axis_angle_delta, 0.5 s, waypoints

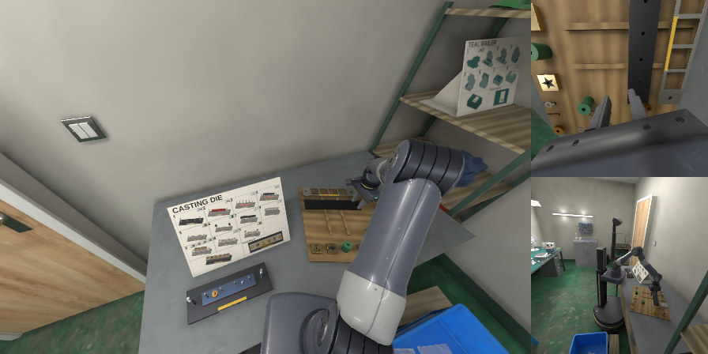R 571 -174 108, 0 0 -100, 91 40 0, 32. Base. Head 9 45. Camera 22 166 765, 70 11 -71, 16 -99 0

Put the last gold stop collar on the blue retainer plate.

position: 9.2 -6.5 -3.5; rotation: -0.53 -0.06 -0.85 0.7
base: 0.0 0.0 0.0
